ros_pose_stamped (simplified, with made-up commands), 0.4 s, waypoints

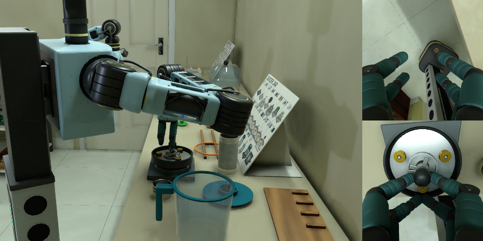R 306 -47 102, -4 3 -100, -56 -83 0, 18, tips 18 -17 130, 19 17 130, -19 5 127, -19 -6 127. L 288 392 215, 0 0 -100, 47 -88 1, 42, tips 18 29 131, 19 -29 131, -19 -29 131, -19 29 131. Base. Camera -199 -992 521, 48 82 -31, 87 -50 2
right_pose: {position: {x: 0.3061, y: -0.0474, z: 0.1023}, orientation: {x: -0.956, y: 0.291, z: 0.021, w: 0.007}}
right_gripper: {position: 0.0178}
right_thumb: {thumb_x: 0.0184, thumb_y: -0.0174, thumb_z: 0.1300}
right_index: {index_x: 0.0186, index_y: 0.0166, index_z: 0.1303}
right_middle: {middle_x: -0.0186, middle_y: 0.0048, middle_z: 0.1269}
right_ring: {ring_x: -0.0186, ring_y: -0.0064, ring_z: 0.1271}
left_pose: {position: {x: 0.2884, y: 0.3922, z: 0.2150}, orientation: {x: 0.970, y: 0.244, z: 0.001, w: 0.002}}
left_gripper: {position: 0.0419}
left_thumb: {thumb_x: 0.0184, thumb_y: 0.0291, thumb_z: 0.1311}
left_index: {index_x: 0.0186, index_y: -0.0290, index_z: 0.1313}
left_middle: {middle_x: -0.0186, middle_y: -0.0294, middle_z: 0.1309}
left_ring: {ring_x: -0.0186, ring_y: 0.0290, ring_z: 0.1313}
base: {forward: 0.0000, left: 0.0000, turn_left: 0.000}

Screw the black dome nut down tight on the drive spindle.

right_pose: {position: {x: 0.3235, y: -0.0397, z: 0.0987}, orientation: {x: -0.655, y: 0.755, z: 0.016, w: 0.020}}
right_gripper: {position: 0.0027}
right_thumb: {thumb_x: 0.0185, thumb_y: -0.0034, thumb_z: 0.1250}
right_index: {index_x: 0.0186, index_y: -0.0054, index_z: 0.1203}
right_middle: {middle_x: -0.0186, middle_y: -0.0051, middle_z: 0.1217}
right_ring: {ring_x: -0.0186, ring_y: 0.0038, ring_z: 0.1219}
left_pose: {position: {x: 0.2890, y: 0.3920, z: 0.2150}, orientation: {x: 0.970, y: 0.244, z: 0.001, w: 0.002}}
left_gripper: {position: 0.0425}
left_thumb: {thumb_x: 0.0184, thumb_y: 0.0291, thumb_z: 0.1312}
left_index: {index_x: 0.0186, index_y: -0.0292, index_z: 0.1315}
left_middle: {middle_x: -0.0186, middle_y: -0.0300, middle_z: 0.1313}
base: {forward: 0.0002, left: -0.0001, turn_left: 0.000}
